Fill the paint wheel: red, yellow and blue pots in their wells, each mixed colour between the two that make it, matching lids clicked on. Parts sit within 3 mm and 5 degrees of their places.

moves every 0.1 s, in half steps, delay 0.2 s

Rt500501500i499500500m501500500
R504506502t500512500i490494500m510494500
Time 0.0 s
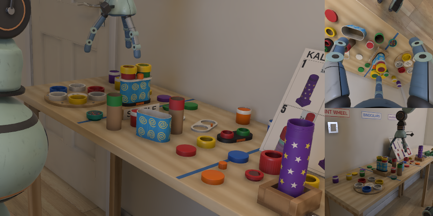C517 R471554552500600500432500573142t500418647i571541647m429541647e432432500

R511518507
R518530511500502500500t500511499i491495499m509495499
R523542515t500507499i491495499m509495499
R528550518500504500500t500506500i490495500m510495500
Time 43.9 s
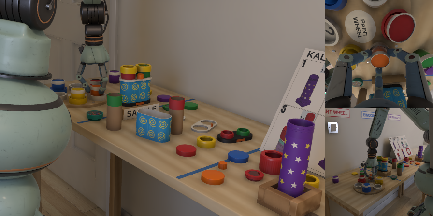C517 R448600613505600500599495513043t500473646i527516646m474515646e442457578

R500496500t500493500i504502500m496502500
R499478498t500488500i508505500m491505500
R502460499t500489500
R507450502
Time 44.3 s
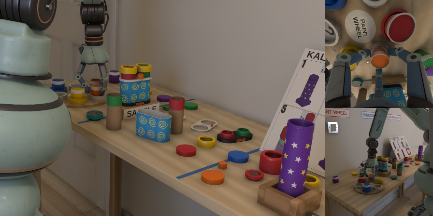C517 R448599612505600500599495513052t500467646i531518646m471517646e442455576

R515450508500498500500t500497500
R537464521500492503500m498501500
R561482535498486504500
R579492543498482504500
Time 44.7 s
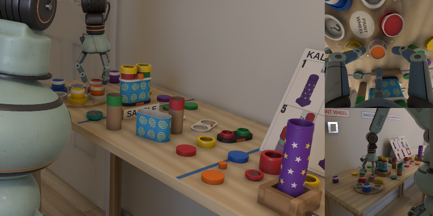C517 R451588614505600501599495515069t500457646i537522646m464521646e442450570

R584498546500480503500
R584504546500480503500
R578510542500482503500
R554520530500486503500
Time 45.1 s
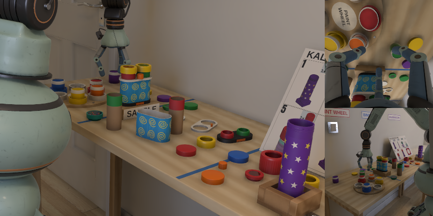C517 R467587623502600500596498528070t500457646i537522646m463522646e450456573

R531526518
R514516507502498499500
R504504502
R500500500
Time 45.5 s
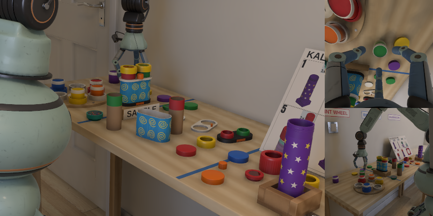C517 R478591629499600500593501536070t500457646i537522646m463522646e455462577

hold
R500502500t500505500i496497500m504497500
R500514500
R500530500t500505500
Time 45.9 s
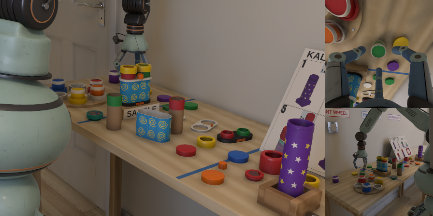C517 R478591629500600500593500536069t500458646i536521646m463521646e455462577

R500540500t500505500i496498500m504498500
R500542500t500505500i496498500m504498500
R500534500t500505500i496498500m504498500
R500522500t500505500i496498500m504498500
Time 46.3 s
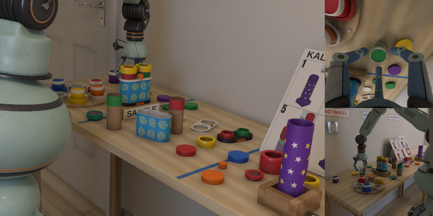C517 R478599629500600500593500536056t500465646i531518646m468518646e457467580

R500512500t500505500i496498500m504498500
Rt500505500i496498500m504498500
Rt500505500i496498500m503498500
Rt500505500i496498500m503498500
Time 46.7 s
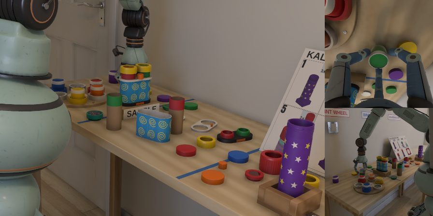C517 R478602629500600500593500536046t500471646i527516646m473516646e458469582

Rt500499500i501500500m503498500
Rt500504499i495497499m505497499
Rt500512495i485490493m515491494
Rt500521491i475485487m523487488
R500496500t500522490i473484485m525485486
R500476500i474485486
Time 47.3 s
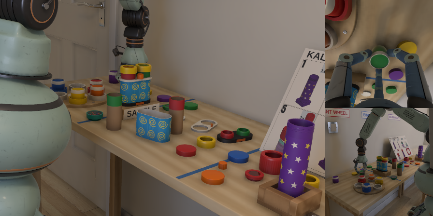C517 R478602629500600500593500536039t500474646i525514646m476514646e458469582

R499454498m524486487
R493436498
R485430495t500520491
R459438485498504501500
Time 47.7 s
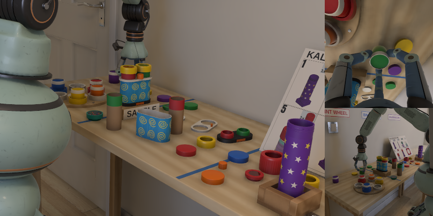C517 R478594629500600501593500536038t500475646i524515646m476514646e455463578

R431452475498508501500
R413466469500510500500
R405478466500510500500
R405488466498510501500
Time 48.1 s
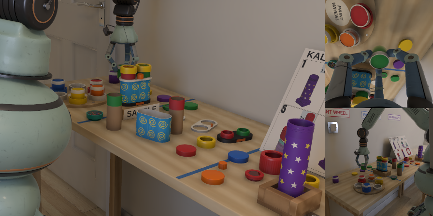C517 R464582624500600501595500531038t500475646i524515646m476514646e447452571

R405492466498512501500
R405496466500514500500
R402498465498512501500
R402504465500512503500
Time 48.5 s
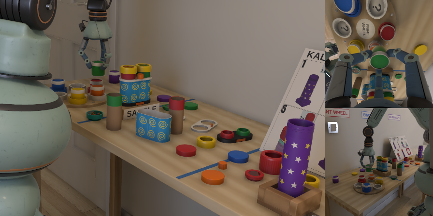C517 R443580616501600500598499522038t500475646i524515646m476514646e437446566

R405512466500512503500
R416526469498508501500
R431538475500506500500
R459546485
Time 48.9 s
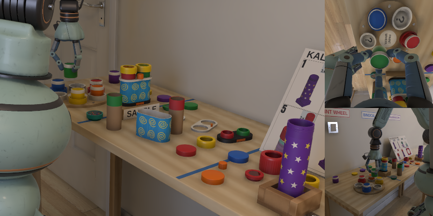C517 R422583609501600500599499515038t500475646i524515646m476514646e429445566

R485544495500502503500
R496528498
R500508500
hold
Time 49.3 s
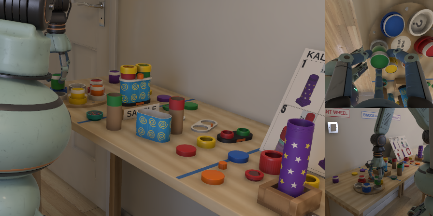C517 R417592607500600500599500513038t500475646i524515646m476514646e426449573

hold
R500508500
R500516500
R500518500
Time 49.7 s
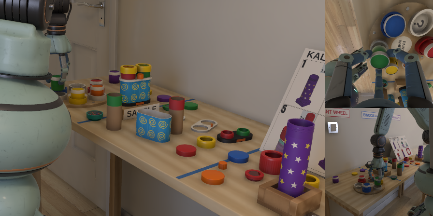C517 R417592606500600500599500513038t500475646i524515646m476514646e426450573

R500520500
R500524500
R500526500
R500522500
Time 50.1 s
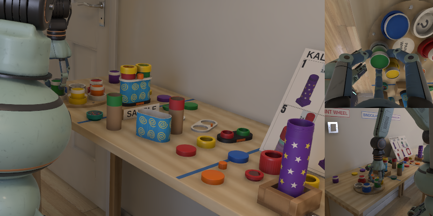C517 R417597606500600500599500513038t500475646i524515646m476514646e426453577

R500514500
R500506500502500499500i475484486
hold
hold
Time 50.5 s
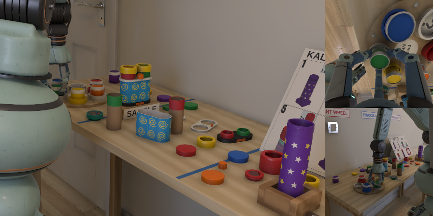C517 R416600606500600500599500513038t500475646i524514646m476514645e426455579

hold
R500502500t500510496i487491495m513493495
Rt500501500i499500500m501500500
R501502502t500498500i502501500m498501500
Rt500496500i503502500m497502500
hold
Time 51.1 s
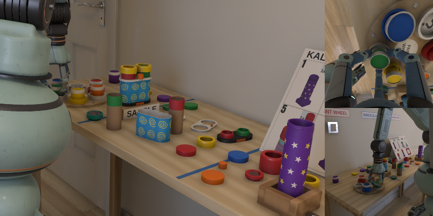C517 R417600606500600500599500513042t500473646i526515646m475515646e426455579

R500500500i502501500m498501500
R500494500t500493500i504502500m495503500
R500474500t500488500i509505500m491505500
R500452500t500488501m491505501
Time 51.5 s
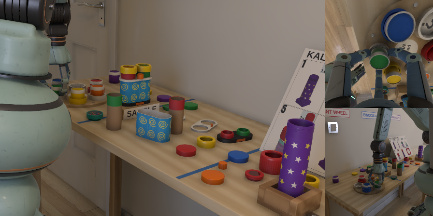C517 R417600606500600500599500513049t500469646i529517646m472517646e426455579

R503440503
R507438515t500497500
R522448541
R539462570
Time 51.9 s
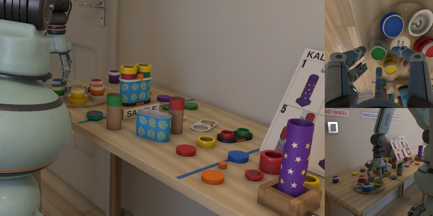C517 R417588608500600501599500513069t500457647i536521646m463521647e427447570

R548476587
R551488591498502501500
R553494596
R552498595i501500501
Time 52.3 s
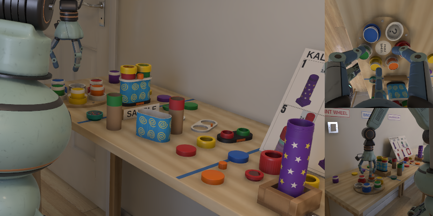C517 R427582626500600500599500512069t500457646i537521646m463521647e431450573

R553500596502502499500
R553500596
R552500595
R552500595502502499500
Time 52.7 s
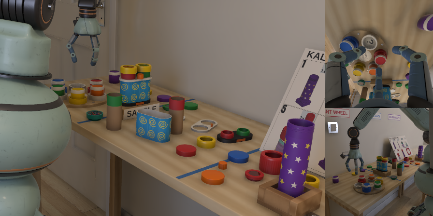C517 R439581647499600499599501511070t500457646i538522647m463521647e435460583

R552504595
R551510593
R548520587
R542530577
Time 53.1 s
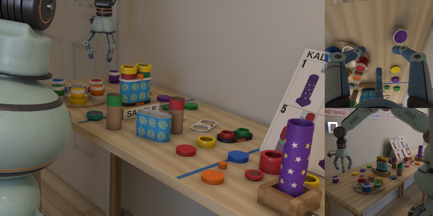C517 R450583668499600499600501510070t500457646i538522647m463521647e439477594

R527538550502502499500
R514540525
R503526510
hold
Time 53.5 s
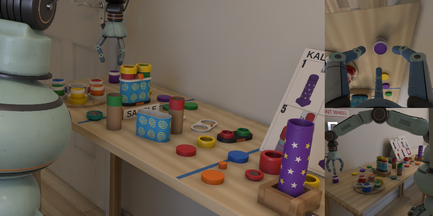C517 R457590679500600499600500509070t500457646i538522647m463521647e442494601

hold
R500500500
R500504500t500505500i495497500m504497500
R502516499
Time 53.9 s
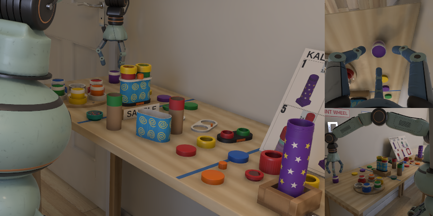C517 R457591680500600500600500509070t500457646i538522647m463521647e442495601

R502528499t500505500i495497500m504497500
R500536500t500505500i495497500m505498500
R501540502t500505500i495497500m505498500
R500536500t500505500i495497500m505498500
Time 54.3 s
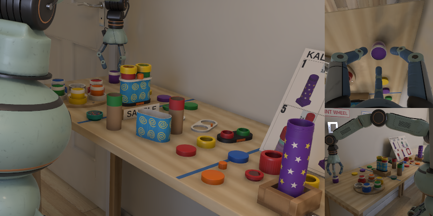C517 R457597680500600500600500509059t500463646i532518647m467519647e442498602

R500524500503498500500t500505500i495497500m505497500
R500512500t500505500i495497500m505497500
R500502500500500500500t500505500i495497500m505497500
Rt500505500i495497500m505497500
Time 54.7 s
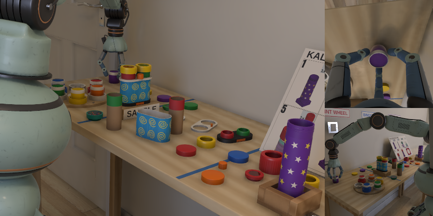C517 R457602680500600501600500510045t500469646i526515647m473516647e442501602

Rt500499500i499499499m505497500
Rt500507497i489494495m510494496
Rt500516493i479488489m519489490
Rt500521491i474486486m524486486
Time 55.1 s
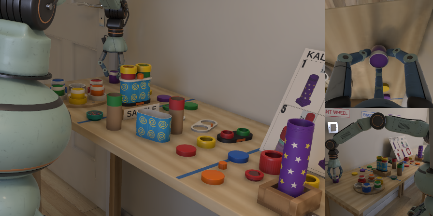C517 R457602680500600500600500510041t500470647i525514647m476514647e442501603

Rt500522491i473485485m526485485
R500496500m525485486
R500476500
R499454498i473484485
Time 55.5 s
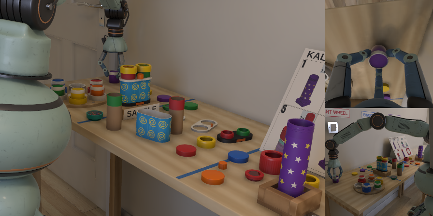C517 R457602680500600500600500510038t500472646i523514646m477513646e442501603

R494446490
R485448476
R467462452
R452472428
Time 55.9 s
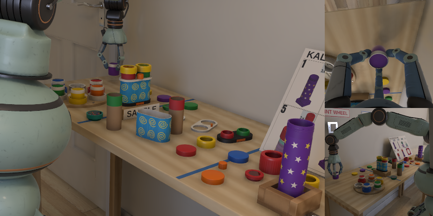C517 R455592677500600500600500510038t500472646i523513646m477513646e441491600

R444482416
R440488412
R443494412
R440496412
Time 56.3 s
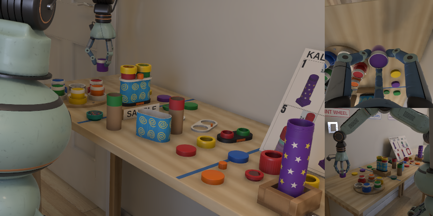C517 R444587660500600501600500510038t500472646i523513646m477513646e437471591

R443502415
R449510422
R463522442
R478528469
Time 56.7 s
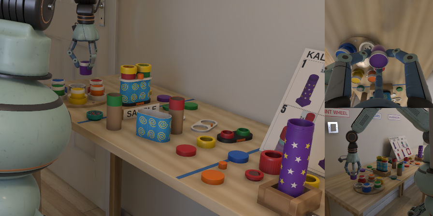C517 R431588641500600501600500510038t500472646i523513646m477513646e432460583

R490520488498502501500
Ri474484486
hold
hold
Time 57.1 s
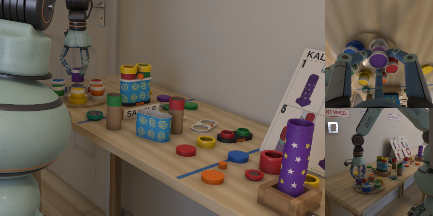C517 R428592637500600500600500509038t500472646i523513646m477513646e431460583

R500508503
R497516503
R497518503
R498518501
R500522500
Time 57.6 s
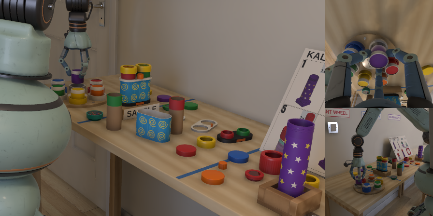C517 R428594637500600500600500509038t500472646i523513646m477513646e431462585

R500524500
R500520500i474483486m524484486
R500514500
hold
